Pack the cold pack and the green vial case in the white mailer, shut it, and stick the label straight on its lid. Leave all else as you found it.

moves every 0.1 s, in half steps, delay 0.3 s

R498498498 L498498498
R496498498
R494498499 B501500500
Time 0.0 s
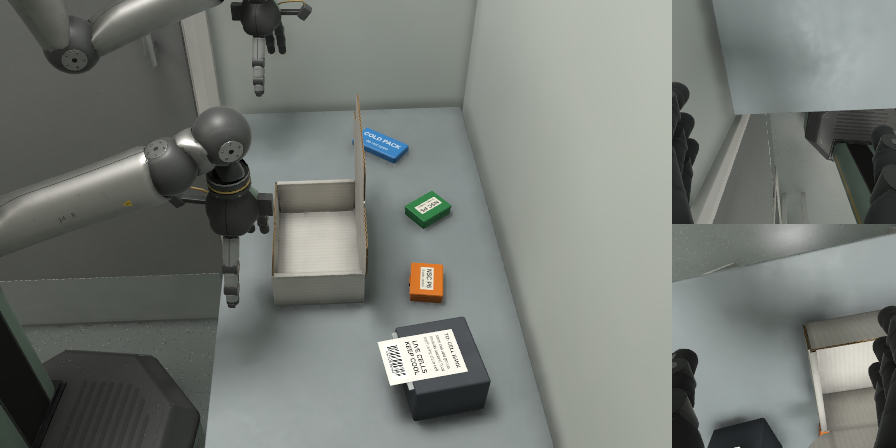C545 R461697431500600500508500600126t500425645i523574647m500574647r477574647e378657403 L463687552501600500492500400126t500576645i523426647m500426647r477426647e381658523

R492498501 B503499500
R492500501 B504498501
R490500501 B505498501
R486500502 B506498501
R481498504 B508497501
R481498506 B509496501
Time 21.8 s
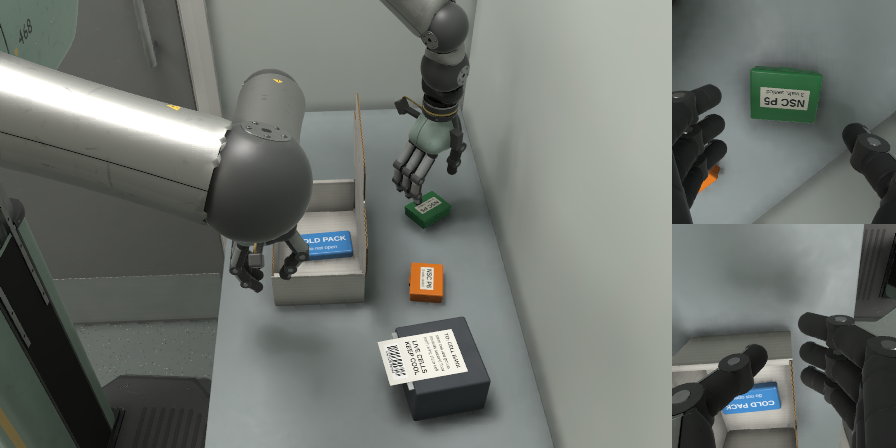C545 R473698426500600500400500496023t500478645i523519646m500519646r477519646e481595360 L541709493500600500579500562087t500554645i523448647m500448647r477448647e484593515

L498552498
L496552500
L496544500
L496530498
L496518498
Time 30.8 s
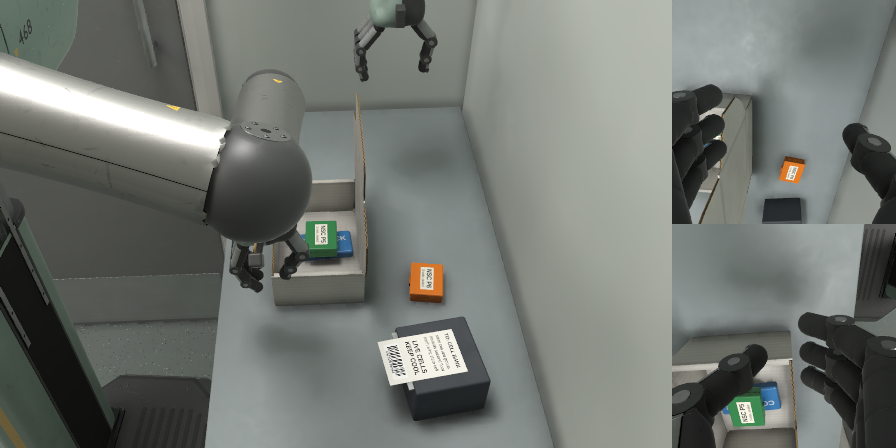C545 R473698426500600500400500496023t500478645i523519646m500519646r477519646e481595360 L523666518500600501600500505088t500554645i523448647m500448647r477448647e465561551

B456480500
L485490494500500498500 B456480500
B463483500
B477489500
B492496500
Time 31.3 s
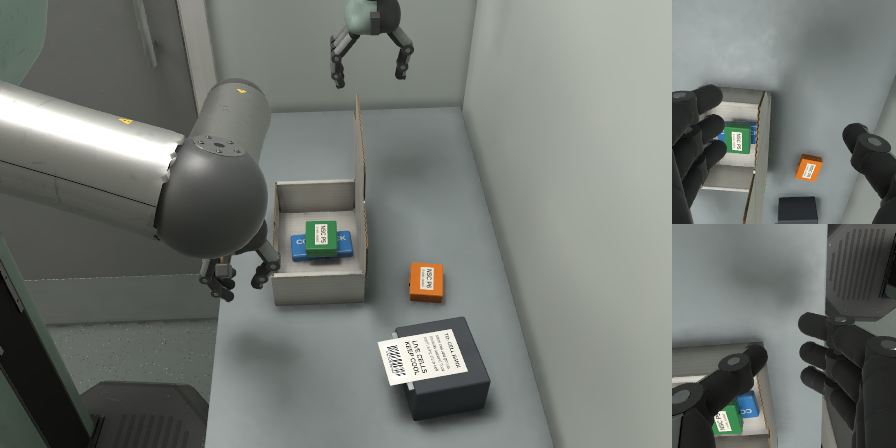C545 R456697419500600500400500496023t500478645i523519646m500519646r477519646e462595352 L506665511500600501600500505088t500554645i523448647m500448647r477448647e446561544

hold
hold
hold
hold
hold
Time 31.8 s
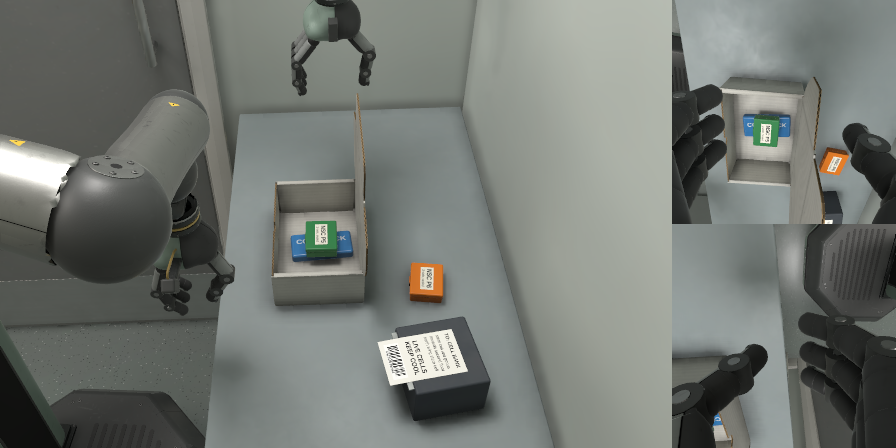C545 R449698415500600500400500496023t500479645i523519646m500519646r477519646e456596350 L499666508499600500600501505088t500554645i523448647m500448647r477448647e441561540

hold
hold
hold
hold
R522486505 L511512493t500495500i500502500m500502500r500502500
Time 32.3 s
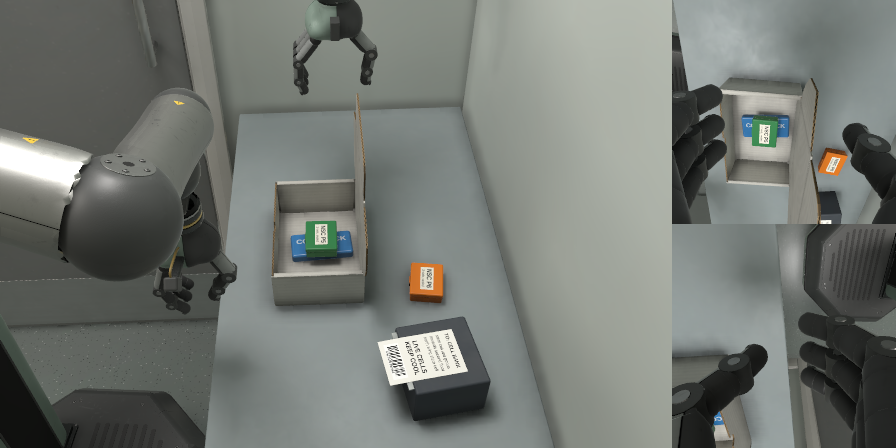C545 R447697415500600500400500496023t500479645i523519646m500519646r477519646e456595350 L497665508500600500600500505088t500554645i523448647m500448647r477448647e440561541

R547470510 L522524489t500492500i500506500m500506500r500506500
R577456515 L532528484t500489500i500509500m500509500r500509500
R596448520500500498500 L534528484498500500500t500490500i500511500m500511500r500511500
R608442523 L524526487i500512500m500512500r500511500
R608444525 L509520493500500498500t500495500i500512500m500512500r500512500
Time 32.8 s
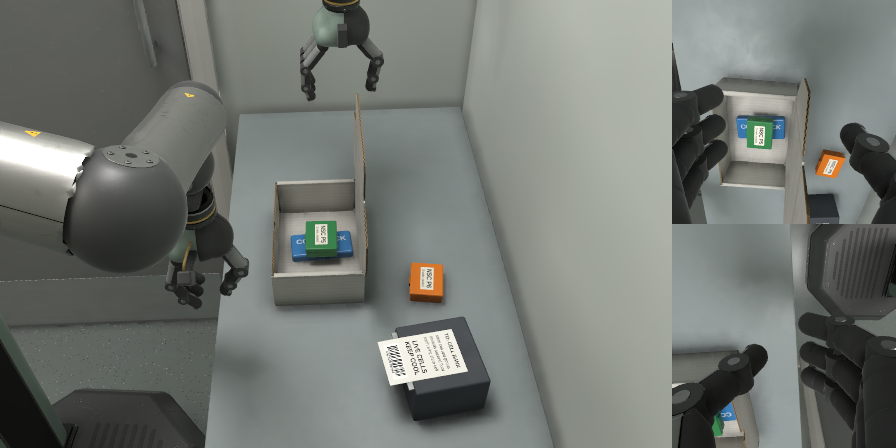C545 R455694417500600500400500496023t500479645i523519646m500519646r477519646e457591351 L502670507499600500600501505080t500549645i523452647m500451647r477451647e445564536

R607448527e511454558 L500510496t500495500i500512500m500512500r500512500
R610452526e509444572 Lt500493500i500512500m500512500r500512500
R604460525e505460577 Lt500491500i500512500m500512500r500512500
R596470524500498500500 Lt500489500i500505500m500506500r500507500
R574484517 Lt500488500i500505500m500505500r500505500
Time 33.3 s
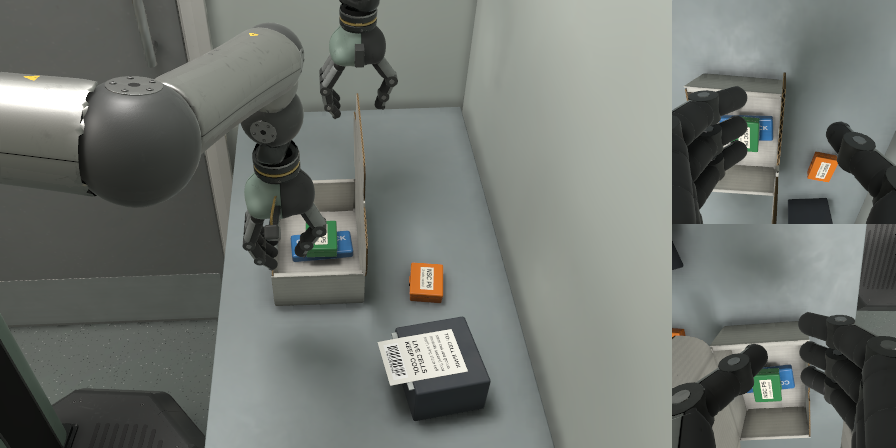C545 R485680424500600500400500496023t500479645i523519646m500519646r477519646e460578364 L507675505500600500600500505054t500540645i523469647m500468647r477468647e448567533

R557494513 Lt500488500i500504500m500504500r500504500
R534504506 Lt500498499i500504499
R518508502 Lt500499500i500501500m500501500r500501500
R504506499 Lt500498500i500501500m500501500r500501500
R498502498 Lt500497500m500501500r500502500
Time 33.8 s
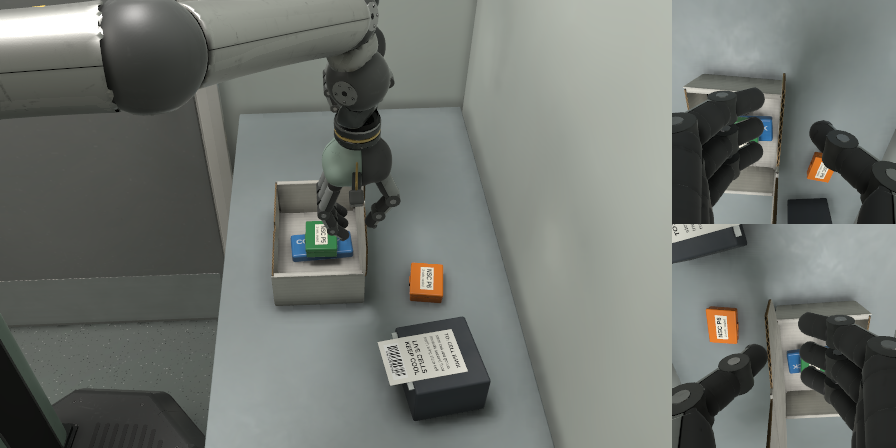C545 R507675430499600500400499495023t500479645i523519646m500519646r477519646e458577381 L507675505500600500600500505029t500525645i523479647m500479647r477478647e448567533

Lt500493498i500503499m500503499r500504499
Lt500498500i500501500m500501500r500501500
Lt500498500i500501500m500501500
Lt500500501i500499500m500499500r500498500
Li500499500m500499500
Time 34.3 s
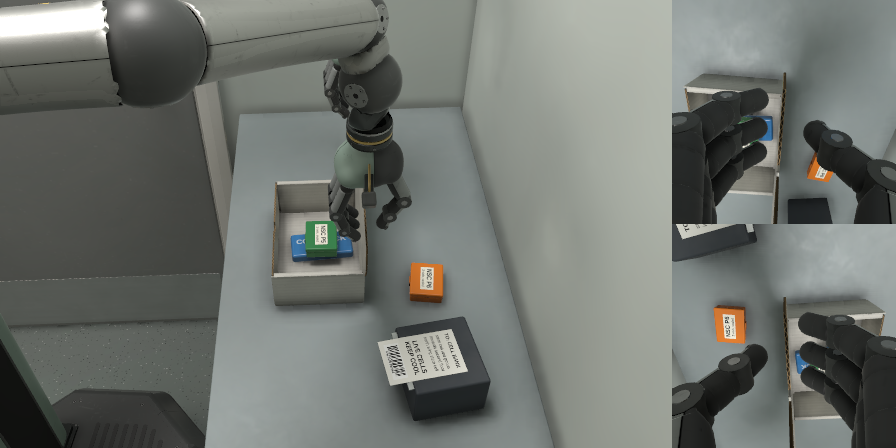C545 R509676431500600500400500495023t500479645i523519646m500519646r477519646e458578383 L507675505500600500600500505025t500523645i523480646m500480647r477481647e448567533

R495496495 Lr500499500
hold
hold
hold
R495508495500502500500t500503500i500497500m500497500r500497500 L496506500502500500500t500497500i500503500m500503500r500503500
R493518493t500504500i500496500m500496500r500496500 L494518499t500495500i500504500m500505500r500505500
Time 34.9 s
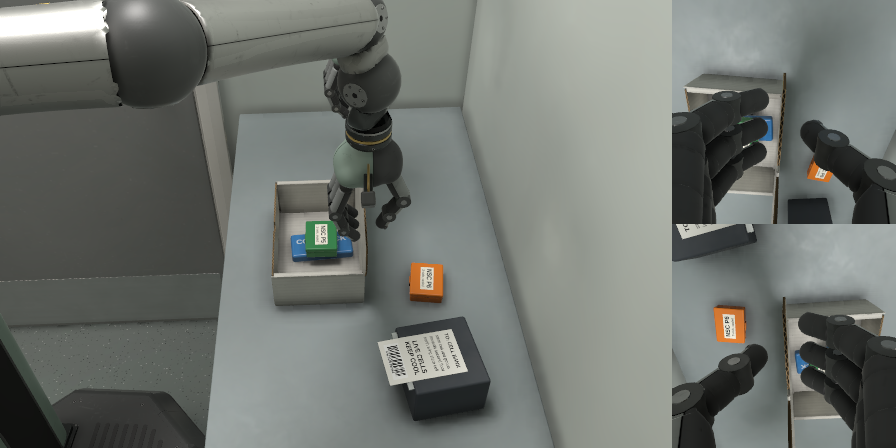C545 R509676431500600500400500495023t500479645i523519646m500519646r477519646e458578382 L507675505500600500600500505023t500522645i523480646m500480646r477480646e448567533

R495528493t500504500i500496500m500496500r500496500 L494530497t500495500i500504500
R497532496t500504500i500496500m500496500r500496500 L496536500t500495500i500504500m500505500r500505500
R494532497t500504500i500496500m500496500r500496500 L498532500t500495500i500504500m500505500r500505500
R496524498t500504500i500496500m500496500r500496500 L496524500t500495500i500504500m500505500r500505500
Rt500504500i500496500m500496500r500496500 L496510498t500495500i500504500m500505500r500505500
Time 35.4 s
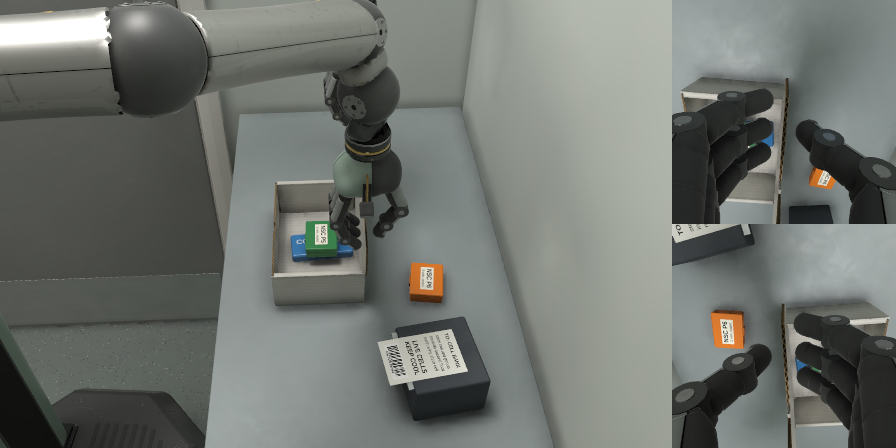C545 R508682430500600500400500496015t500482645i523515646m500515646r477515646e457582383 L506681505500600500600500505014t500517645i523484646m500485646r477485647e449570532

R494500497500504498500t500504500i500496500m500496500r500496500 L497502496500498500500t500495500i500504500m500505500r500505500
R487498494500524498500t500504500i500496500m500496500r500496500 L491498493500478500500t500495500i500504500m500505500r500505500
R479498493502544500500t500504500i500496500m500496500r500496500 L481496490500456500500t500495500i500505500m500505500r500505500
R475498491502558500500t500504500i500496500m500496500r500496500 L476496483498442498500t500501500i500505500r500501500e490506513
R473498491502566498500t500499500i500495500m500495500r500500499 L475498477498434498500t500500499i500505500m500500499
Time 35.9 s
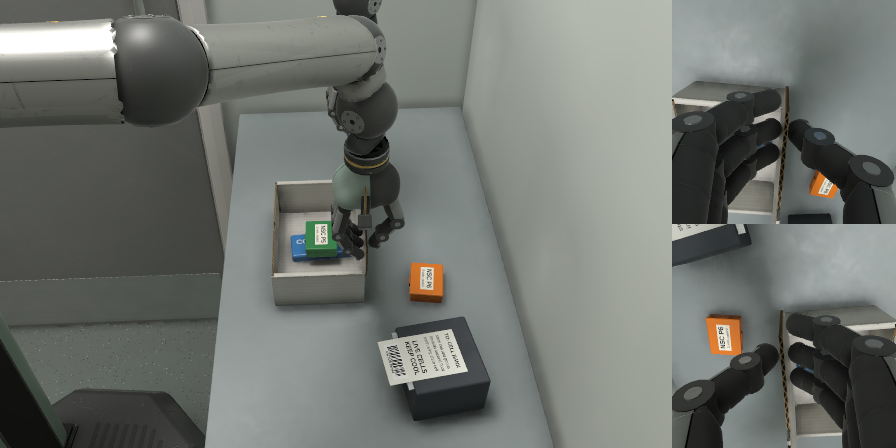C545 R508685430500600500400500503005t500488645i523510646m500510646r477510646e457584383 L506685505500600500599500512001t500511645i523490646m500492647r477491647e449573532

R471500492504574499500t500504498i500499499m500499499r500497498 L474498467498426498500t500495498i500500499m500502499r500504498
R471500492504580499500t500508496i500499498m500498498r500494497 L475498459498420498500t500488496i500501499m500503499r500507498
R474500495504582499500t500513495i500498498m500498498r500491497 L478498449498418498500t500484493i500502498m500505498r500509496
R478498497504582497500t500512495 L479498443498420498500m500505498r500508497
R476500497505580493500m500497499e498516480 L479498441499422492500t500487494m500506497e507516493
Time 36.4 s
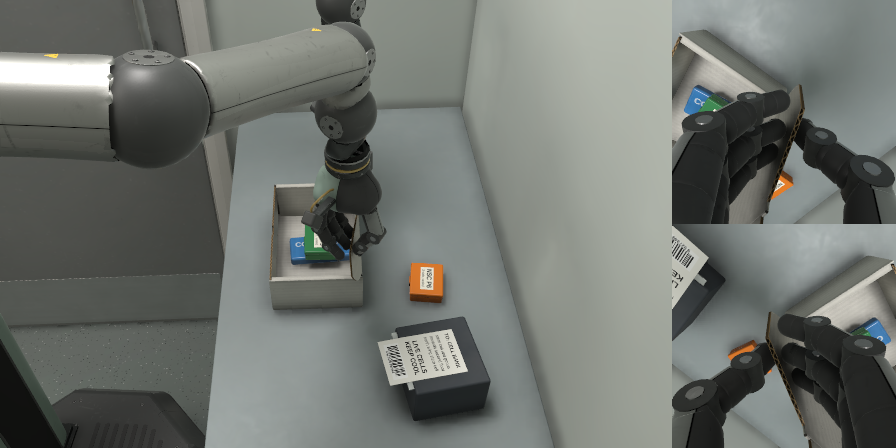C545 R502685428502600502417500556002t500487645i523505646m500506646r477512647e458587374 L500685500502600499577499563001t500513646i523494646m500494646r477490648e446575535

R474502495503574488500t500509496m500495498e499502476 L477502443498426486500r500505498e503516494
R473506493506564483500e499506472 L475504444496436479500
R471508492507554477500i500499500 L474508450497446475500t500488495
R469510488507542473500 L473512458495460473500
R471514486507528473500 L474512465495474471500
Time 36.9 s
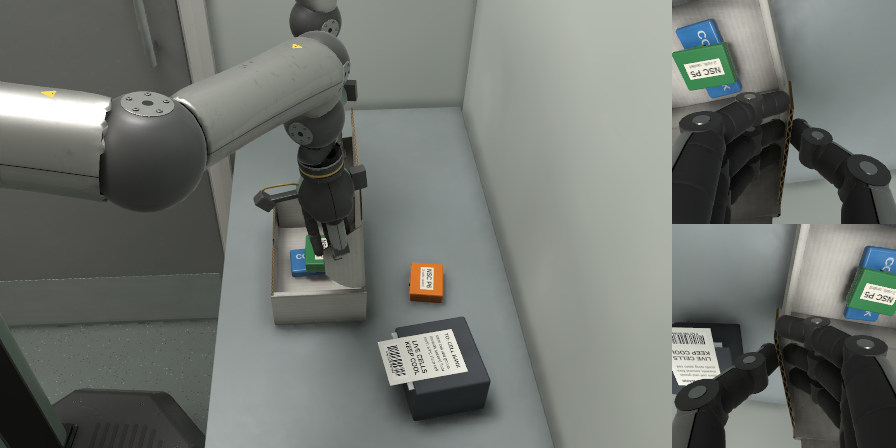C545 R495686427512599501481501598000t500490644i523504644m500506646r477509647e458592363 L495686484512599500511498599000t500510645i523495645m500494646r477493647e446581536

R473516487505516472500 L471516474497486471500
R473518487503506472500 L472520480499494472500
R473518489501502472500 L473520487499498472500
R475518493501500472500 L475522491501500472500
R478518495499496474500 L476522497503504474500
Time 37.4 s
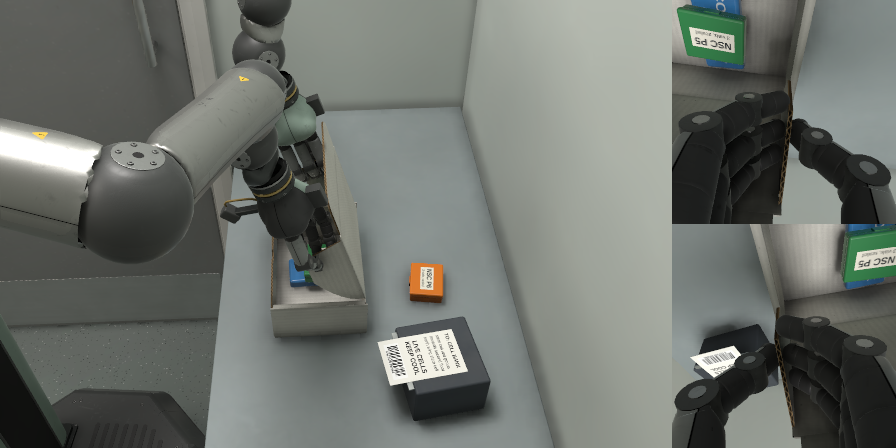C545 R489690424538593501504497600000t500490644i523504645m500506646r477509647e456598354 L488690476537593503488502599000t500510645i523495645m500494646r477493647e443587537

R480518496497494475500e490526497 L480522500505508476500e484518514
R483514494496494479500 L482518502505510478500e487506510
R485514494496492483500 L484518502506510483500e493504505
R492506497497494490500 L492512503505506491500
R496500498i500498499 L496504501
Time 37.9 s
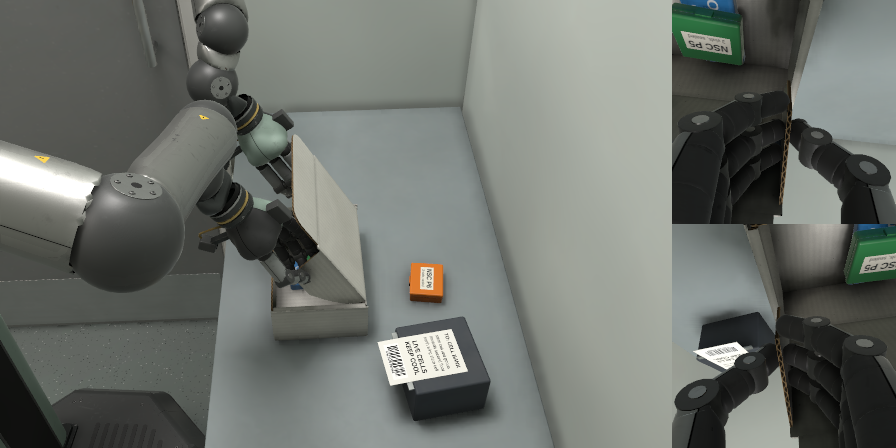C545 R484696423558582502500498600000t500490644i523504645m500506646r477508647e454605353 L483695475558582503492502600000t500510645i523494645m500494646r477493647e439593541

hold
hold
L498502500
hold
R500496500
hold
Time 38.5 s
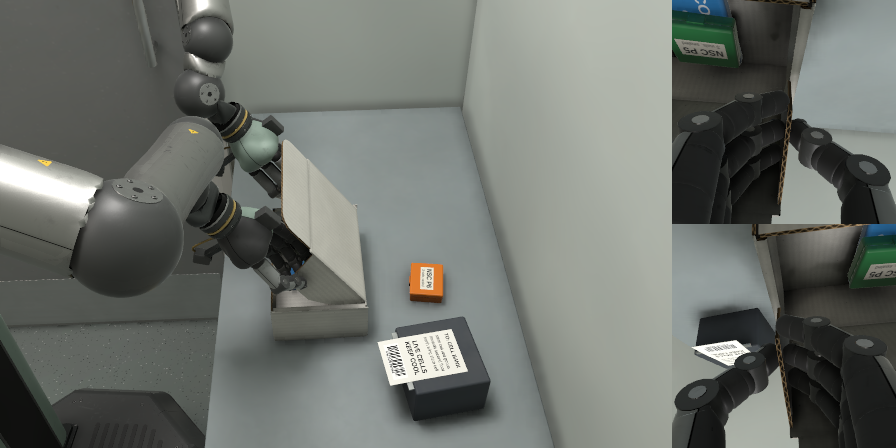C545 R483697422561579502497499600000t500490644i523504645m500506646r477508647e453605353 L482696476561579503494501600000t500510645i523494645m500494646r477493647e438593541

hold
R498498500
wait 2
R498498498500498498500 L498502500500498500500t500491496m500506498r500503499
R498498498500496498500 L498500500t500497499i500501500m500502500r500501500
Ri500497499r500495498 L494494499502498500500t500501500i500499500m500499500r500499500
L488488499
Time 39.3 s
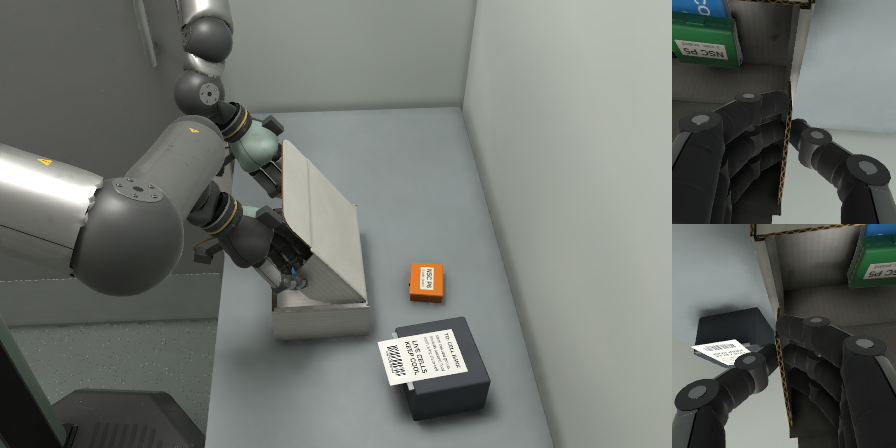C545 R484697423561579503496499600000t500490644i523504645m500506646r477508646e454605353 L482696476561579503493501600000t500510645i523494645m500494646r477493647e438593541

R496498500 L482478498t500501500i500498500
L476466495500502500500m500499500r500499500
L463454489505510507500t500502499i500496500m500497500r500497500
L456440480512522514500t500505499i500494501m500493500r500493500e517490490
L453432472520536521500t500504499r500494500e553456458
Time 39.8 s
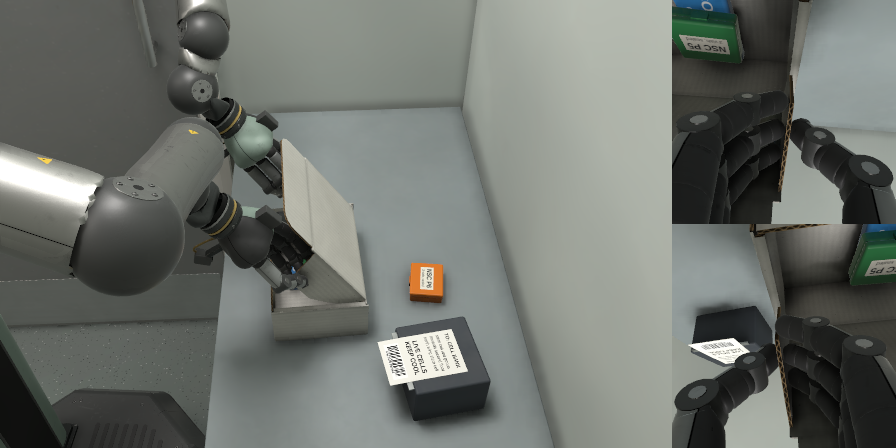C545 R484696423562579503495499600000t500490644i523503645m500506645r477508647e454604353 L480693475561579504492501600002t500513646i523493645m500493646r477492647e437594542

L456424466527548527500i500496501e570430440
L470422464533558530500t500501500e566402436
R496502498500500496500 L489422462537568531500e559376429
R490510497501500488500 L519434462535574526500i500499500e535396446
R486518498502500482500 L547446459532578522500r500500499
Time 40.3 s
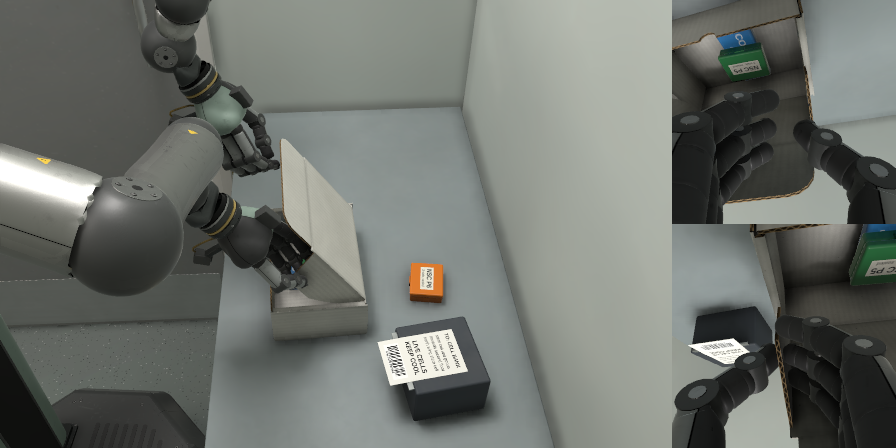C545 R483696423562579503495499600000t500490644i523503645m500506645r477508647e454604353 L468676468547588500525487596012t500516645i523487646m500486646r477485647e444585537

R484524500501500478500 L565480460525576523500
R484528498501500474500 L569522462517570526500
R486530498503500472500 L565558466511560528500
R486528498503500472500 L556582471505550529500
R490524497501500476500t500508497i500497498m500496499 L548592474503542529500
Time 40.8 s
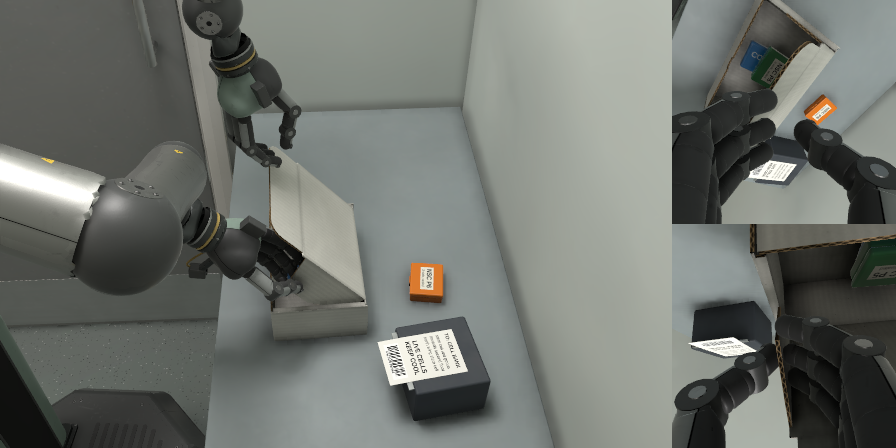C545 R481700422572569504495499600000t500490644i523503645m500506645r477508647e453607355 L478664458525597501583478551013t500517645i523486646m500486646r477485646e454564523

R492520497500500482500 L543592475503540525500
R494510497501500488500 L528574481502528516500
L511552491499512508500
L498534498500504500500
L494520499
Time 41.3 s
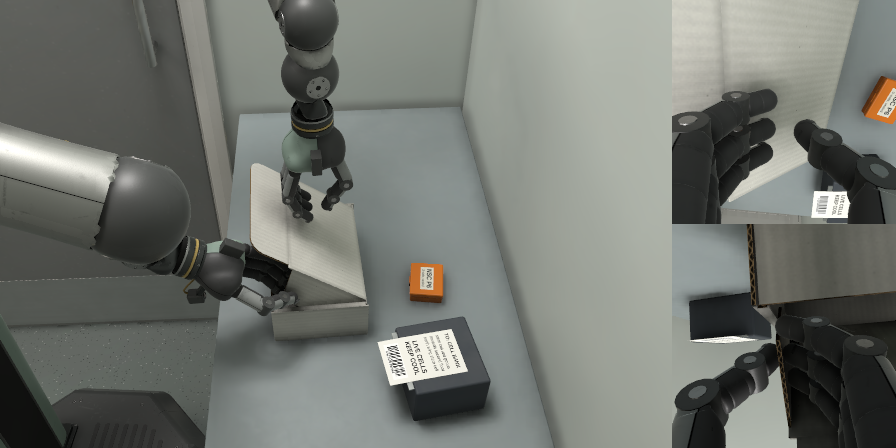C545 R479706422585553505495499600000t500490644i523504644m500506646r477508647e452610367 L492687451499600500600500510013t500517645i523486646m500486646r477485646e461576507

L496510500
hold
L498500500500500500500
Lr500499501
hold
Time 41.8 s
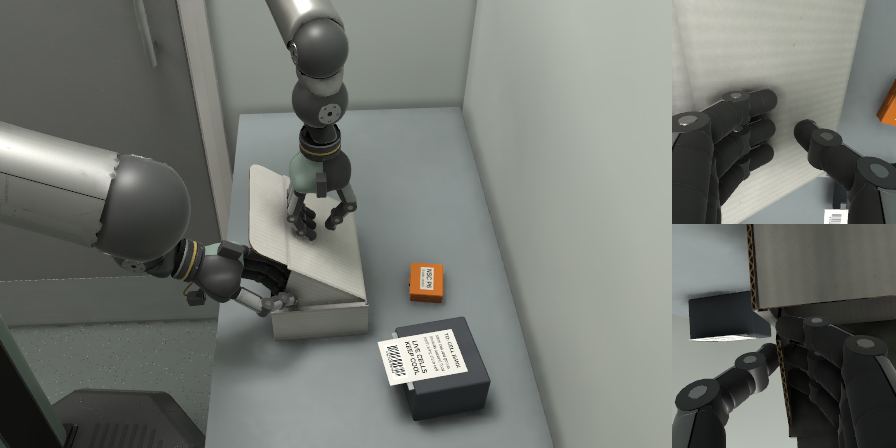C545 R479706422586552505495499600000t500490644i523504644m500507646r477508647e452610368 L492695450498600500600502506013t500517645i523486646m500486646r477486646e462582502

hold
R498500498 Lr500499501
hold
Lr500498501
Lr500498501
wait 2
Rt500505498i500497499m500497499r500496499
Rt500501500i500499500m500499500r500499500 Lr500498501
Rt500499500i500501500m500501500r500501500 Lr500497501
hold
R500500498t500499500i500501500m500501500r500501500
Rt500499500i500501500m500501500r500501500
Rt500496500i500504500m500504500r500504500
Ri500505500m500505500
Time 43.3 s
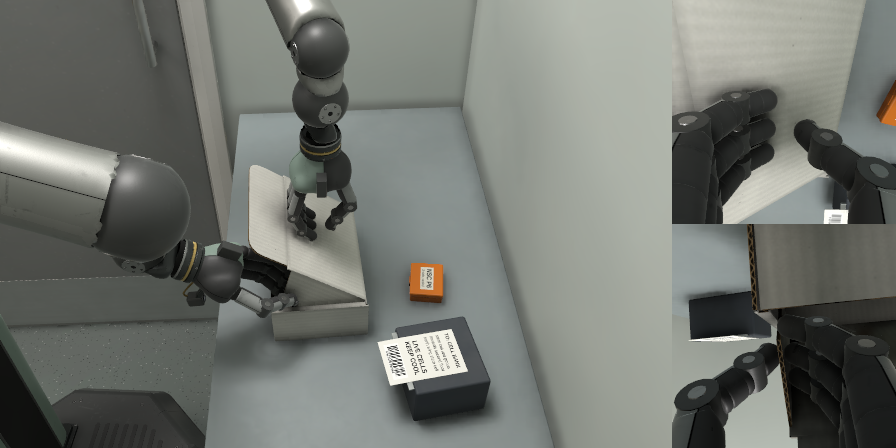C545 R479707422586551505495499600002t500489645i523505645m500508646r477509647e452610368 L492695450498600500600502506013t500517645i523486646m500486646r477486647e462582503

Ri500503500m500503500 Lr500497501
Ri500504501m500503500r500502500
R492496499t500499500i500504501
R478486497500498500500t500499500 L496500500r500496501
R460476497498494502500i500503501
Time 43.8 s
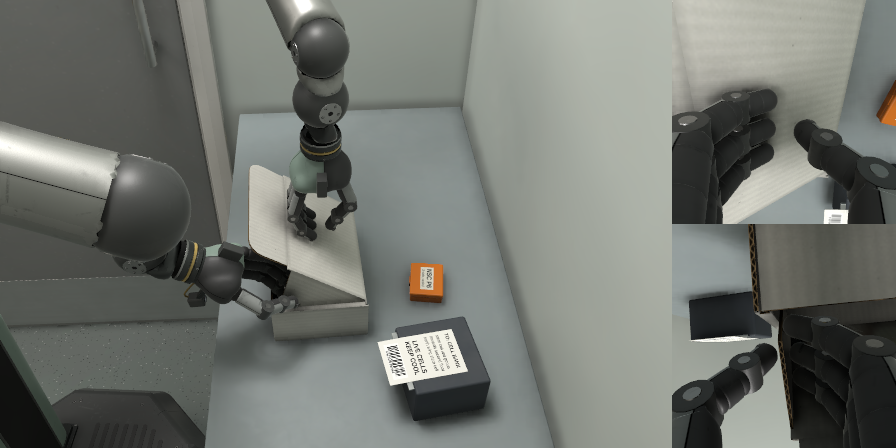C545 R479707422586551505495499600010t500485645i523509645m500512646r477513647e452610368 L492695450498600500600502506013t500517645i523486646m500486646r477486647e462582503

R441466503490490503500m500501500
R430456512475482507500
R427450521458470511500
R430446530448460514500e430594431
R438450533444456515500e404614444 L492502499
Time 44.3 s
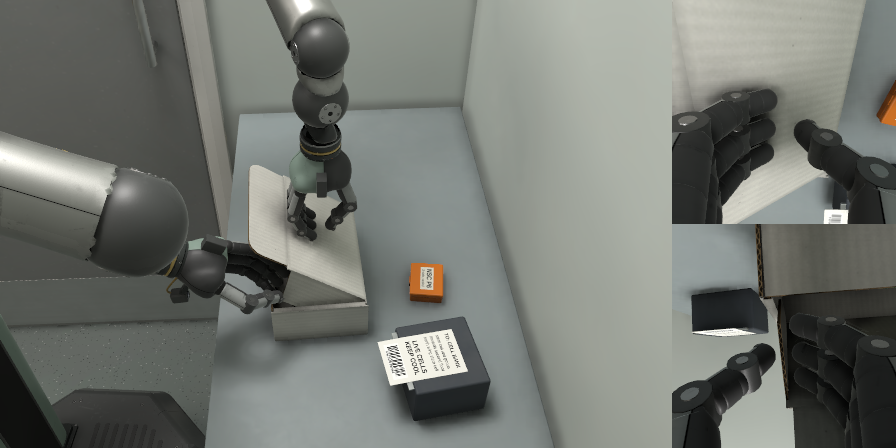C545 R469701423584554507489504599012t500484645i523514646m500514646r477514647e449615359 L492695450498600500600502506013t500517645i523486646m500486646r477486646e462582503

R448458530446458514500 L490506499
R456464531446456512500 L486514498500500498500
R471478539442446509500 L480526498501500494500r500496502
R486494547438436509500 L476536497501500492500
R498510550438434511500 L476540497501500490500
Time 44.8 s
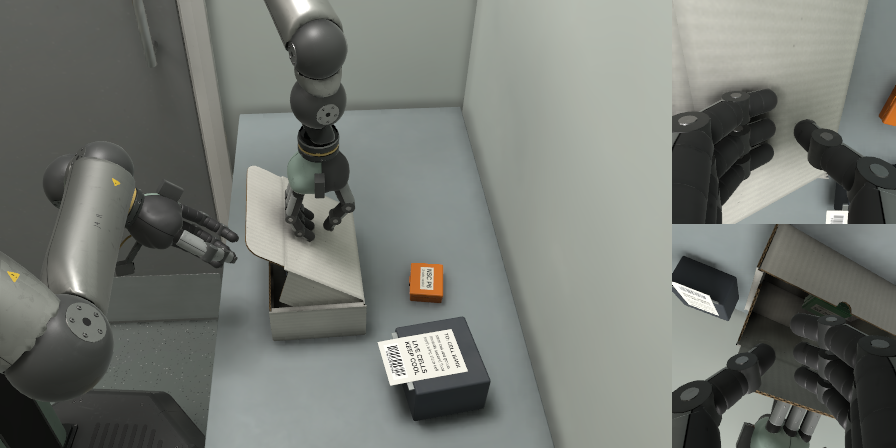C545 R453689430572569507451543576013t500484645i523514646m500514646r477514647e423643347 L491695450498600500600502506013t500517645i523486646m500486646r477486646e462583503

R502528549442436511500e481516558 L480542500501500490500
R505558539460452511500e531486540 L484538500501500492500
R511580526476472511500e573458527 L490532499501500494500r500495501
R513578512487484510500e580448520 L494522497
R509564505495492507500 L496512498500500496500
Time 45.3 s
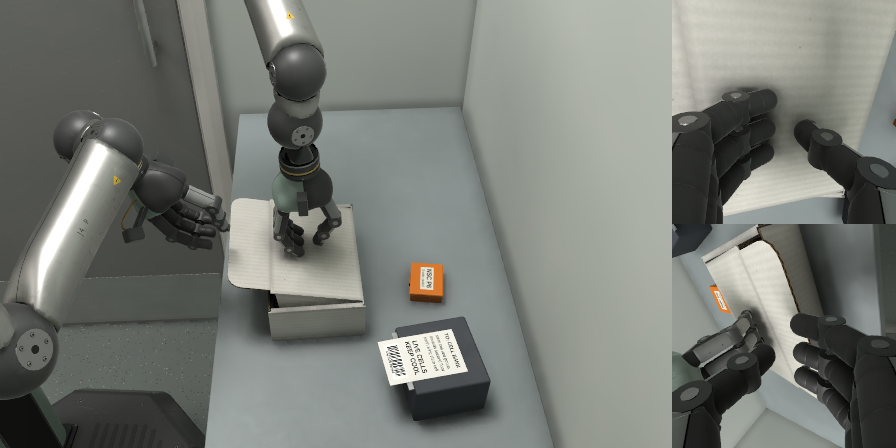C545 R451692443561579505420560507013t500484645i523514646m500514646r477514647e415650361 L486705450506600501600494507013t500517645i523486646m500486646r477486647e461589504

R502556502499496506500 Lr500494502
R500548500500498502500 Li500499501m500499501
R500544498501500494500
R502540498501500490500 Lm500498501r500493503
R506540497501500488500 Li500498501
